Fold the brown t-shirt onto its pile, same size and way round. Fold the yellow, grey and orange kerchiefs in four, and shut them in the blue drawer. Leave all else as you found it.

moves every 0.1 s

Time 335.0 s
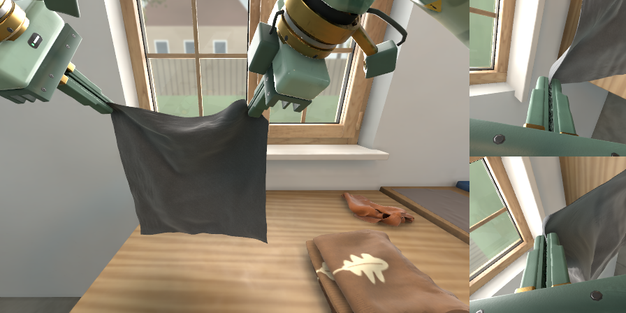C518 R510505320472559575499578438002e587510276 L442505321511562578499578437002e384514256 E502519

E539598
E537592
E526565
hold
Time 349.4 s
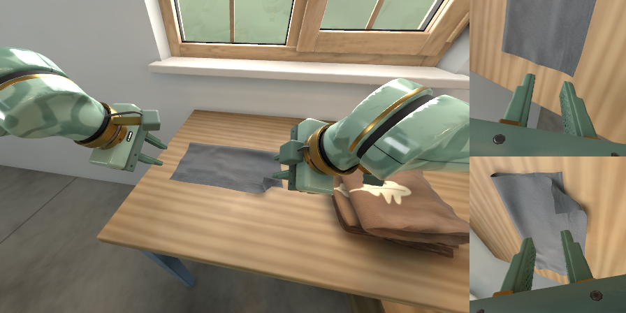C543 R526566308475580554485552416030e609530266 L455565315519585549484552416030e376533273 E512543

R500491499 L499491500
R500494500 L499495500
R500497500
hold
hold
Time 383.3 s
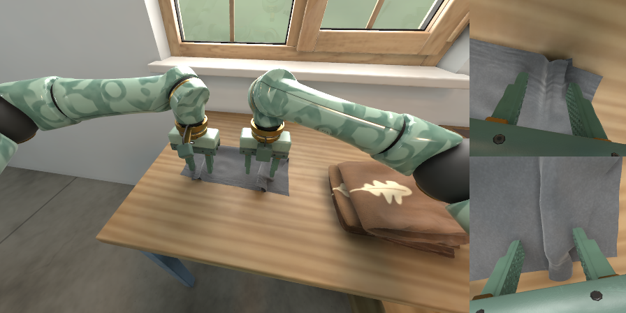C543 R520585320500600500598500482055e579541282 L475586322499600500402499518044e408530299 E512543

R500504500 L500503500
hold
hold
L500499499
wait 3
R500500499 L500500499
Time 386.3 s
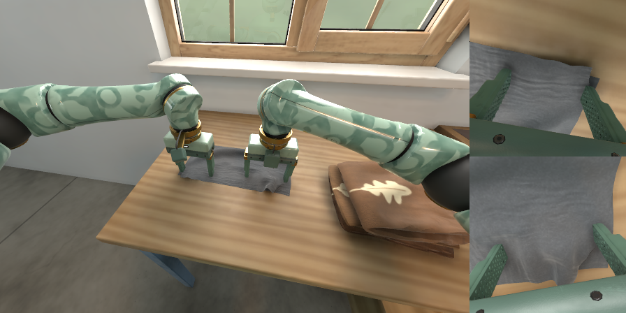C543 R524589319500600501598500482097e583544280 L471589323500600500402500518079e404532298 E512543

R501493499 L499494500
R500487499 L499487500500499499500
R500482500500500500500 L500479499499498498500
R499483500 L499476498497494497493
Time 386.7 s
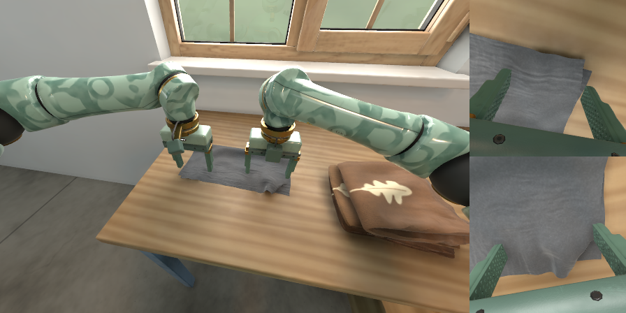C543 R525583319500600500598500482097e584541280 L471583323501600499401502516079e404530297 E512543

R498487500 L497476499495489494500
R497490500500500500505 L492477499493486492490
R495491501 L488477500492486491500
R494492502 L486479500492486492494
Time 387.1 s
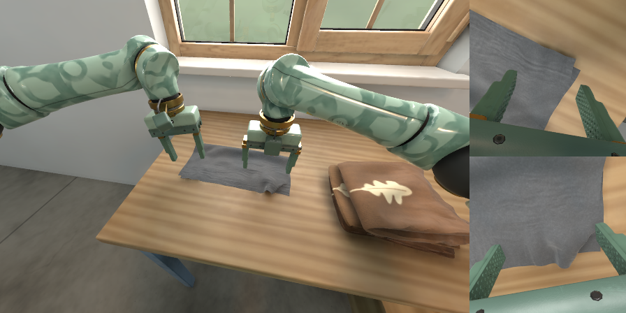C543 R523579319500600500598500482102e582537281 L467573323514599491401513496061e398528294 E512543

R494494503 L484480501493485492500
R493495503499500500505 L482481501493485492494
R492495503 L482482501492485492500
R492496503 L484484501492486492495
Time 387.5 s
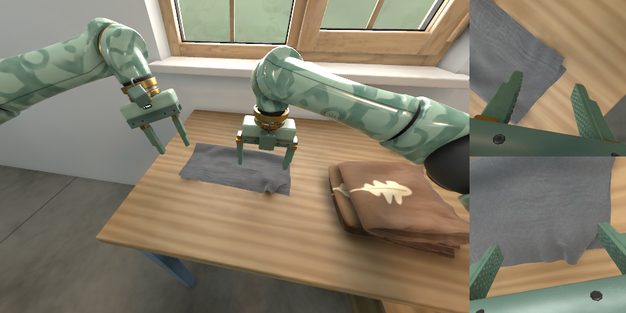C543 R520577321500600499598500482107e579535282 L460566323528595485407523473050e391529289 E512543

R492498503 L486484501493486491500
R492499503 L488484500493485491500
R492499502 L490484500492485492500
R492499502 L492485500492486492496
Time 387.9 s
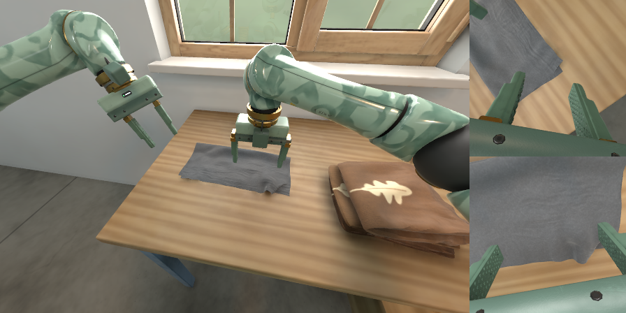C543 R517577322500600499598500482107e575535283 L456560323541589483417530453051e385531284 E512543

R492499503 L493485499493486492500
R491499503 L493486499493485492500
R491499502 L493486500493485492500
R491500502 L494486500493486491496
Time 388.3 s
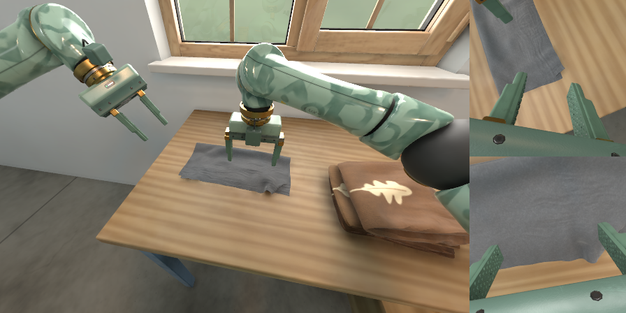C543 R513577324500600499598500482107e571535283 L453554323557581485435533432042e381533279 E512543

R491500503 L494486500493486491500
R491499503 L494487500492486492500
R490499502 L494487500492485492500
R490499503 L495488499493485491496
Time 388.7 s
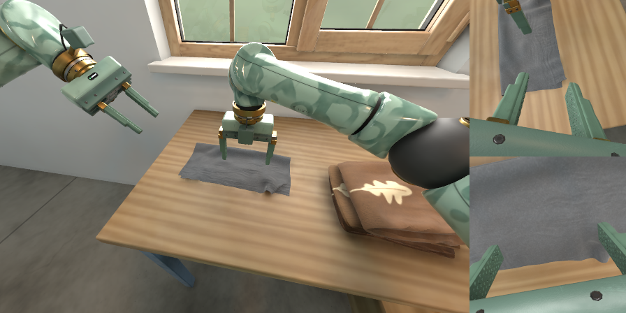C543 R510577325500600499598500482107e566534284 L451549324568573489452532418043e376535274 E512543

R489500503 L495488499493485491500
R490500503 L495488500493486491500
R489500503 L496489500493486492500
R490499503 L497490499493487492496
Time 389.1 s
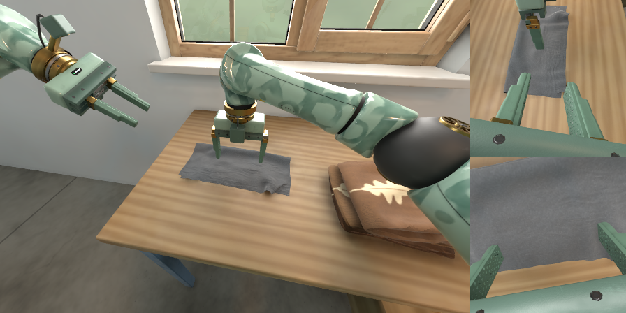C543 R505577327500600499598500482107e561534284 L449544324579562499478527406034e372536267 E512543

R490499502 L498492499493488493500
R492499502 L498494499495490494500
R494499501 L499496499497492496500
R497499500 L499497499498495497500
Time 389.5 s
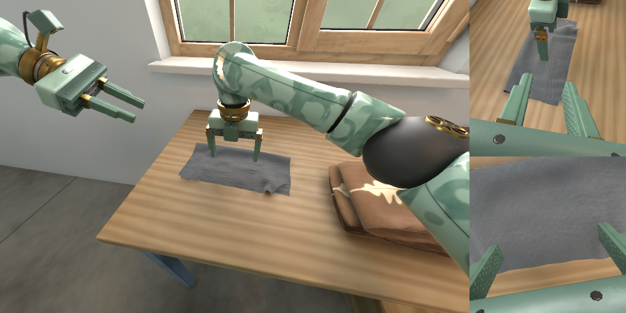C543 R502577328500600499598500482107e557534284 L448542324583556506493522403035e370537262 E512543

hold
R500500500
hold
hold
R500502499
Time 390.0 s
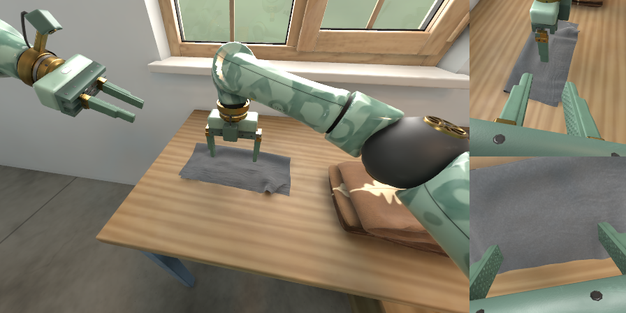C543 R501577328500600499598500482107e556534284 L448542324583555507494521402035e369537261 E512543

R501506499
R502510499
R502513499
R501514499501499500500
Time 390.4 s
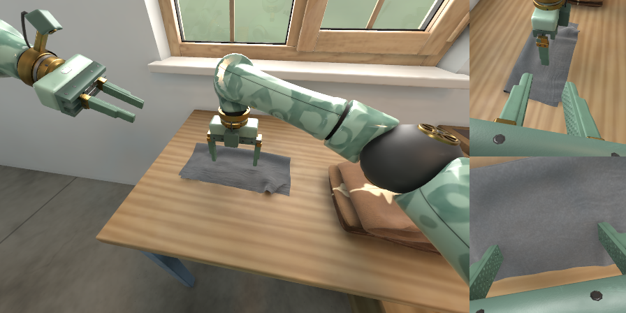C543 R502582328500600500598500482107e557537284 L448542324583555507494521402035e369537261 E512543

R501514499
R502511499
R502508499
hold
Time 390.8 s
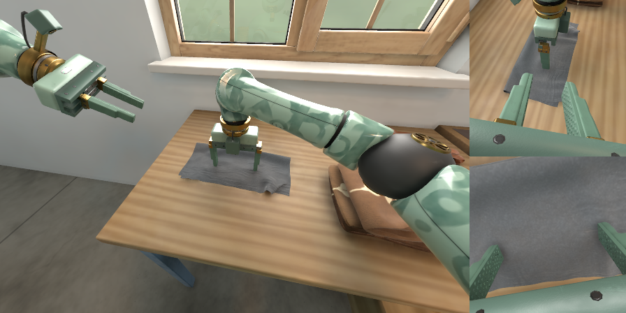C543 R503587327500600500598500483107e559541284 L448542324583555507494521402035e369537261 E512543

hold
hold
R500500499
R500502500
R500503500
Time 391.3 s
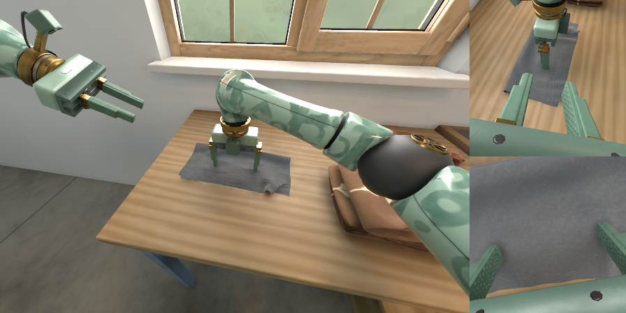C543 R503587328500600500598500483107e559541284 L448542324583555507494521402035e369537261 E512543

R500503499
R500503499
R500503499
R500502500
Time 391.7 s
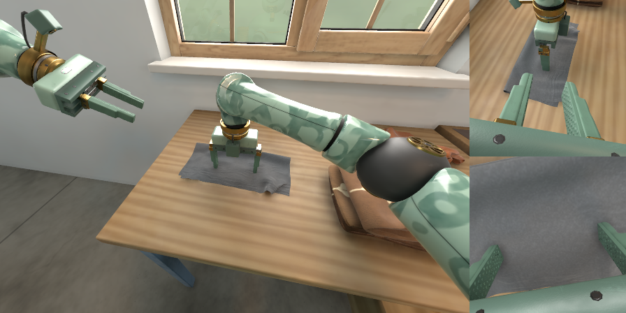C543 R503589327500600500598500483107e559542284 L448542324583555507494521402035e369537261 E512543

R500502500
R500503499500500500497
R500503499
hold
hold
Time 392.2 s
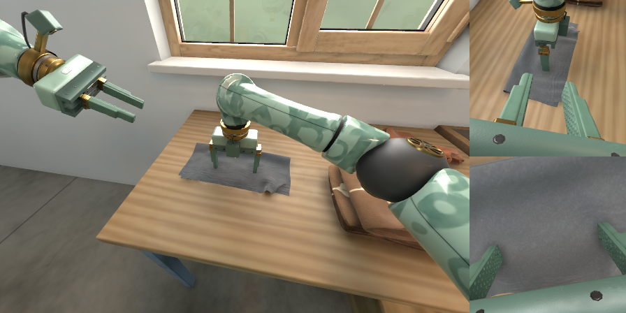C543 R503589328500600500598500483107e559543284 L448542324583555507494521402035e369537262 E512543

hold
hold
R500503499500500500496
hold
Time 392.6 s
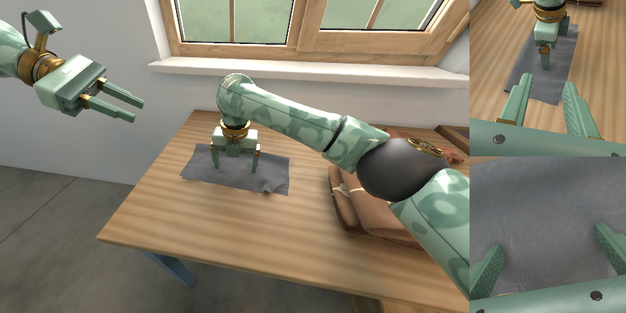C543 R503589328500600501598500483101e559543284 L448542324583555507494521402035e369537262 E512543

R500502500
hold
R500503499500500500495
hold
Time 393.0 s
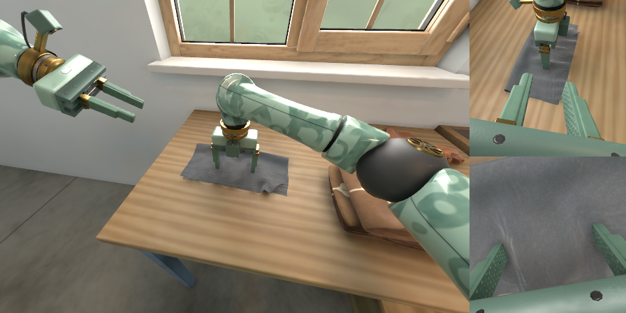C543 R503589328500600501598500483096e559543284 L448542324583555507494521402035e369537262 E512543

hold
hold
R500502499500500500495
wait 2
R500503500
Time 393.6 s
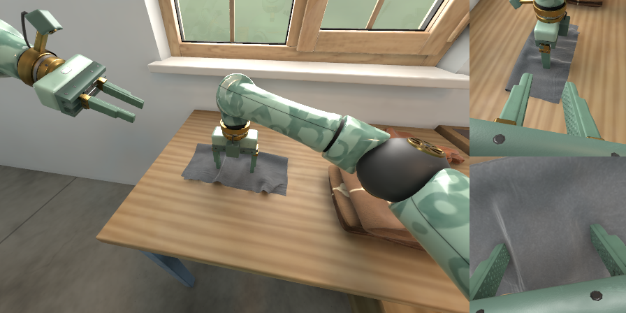C543 R503589328500600501598500483091e559543284 L448542324583555507494521402035e369537262 E512543

R500503500499500500495
hold
hold
hold
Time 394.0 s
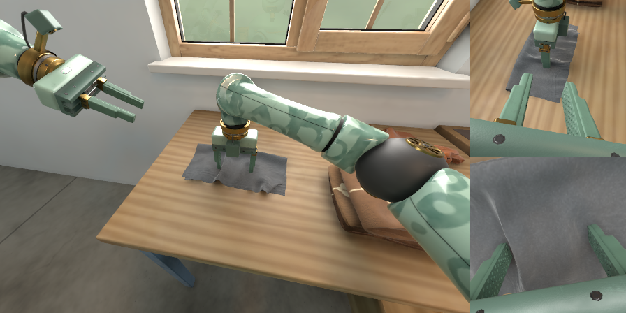C543 R502589328500600500598500483086e559543284 L448542324583555507494521402035e369537262 E512543

R500502499500500500496
hold
R501503499
hold
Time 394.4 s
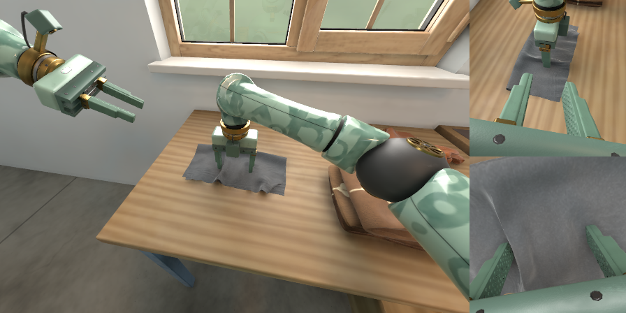C543 R503589328500600500598500483082e559543284 L448542324583555507494521402035e369537262 E512543

R500503499500500500495
hold
hold
hold
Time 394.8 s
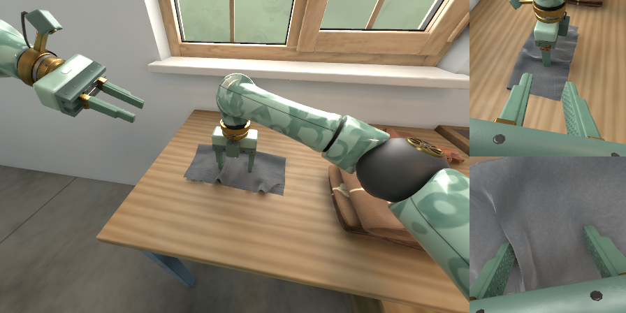C543 R503589328500600500598500483078e559543284 L448542324583555507494521402035e369537262 E512543

R500502500500500500495
hold
R500503500
hold
R500503499500500500495
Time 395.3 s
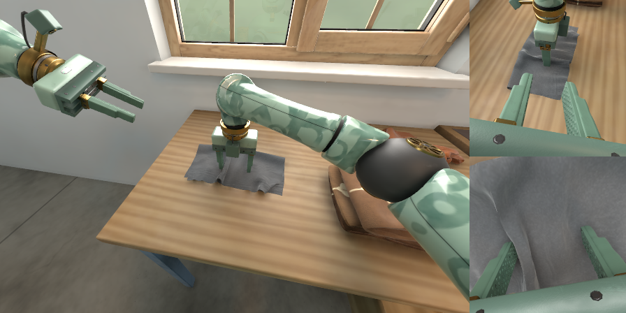C543 R502589328500600500598500483068e559543284 L448542324583555507494521402035e369537262 E512543

hold
hold
hold
R500503500500500500495
hold
